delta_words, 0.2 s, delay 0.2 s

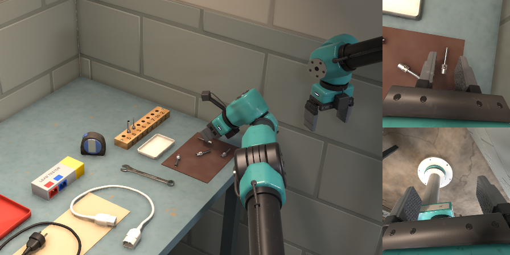R 384 798 1284, 0 100 0, 90 0 44, 94. L 99 1003 1515, -57 74 35, 53 1 85, 33. Camera 1047, 2 55 84, 100 -4 0

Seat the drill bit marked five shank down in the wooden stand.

R right 0 L right 1 down 19 tipaway 0
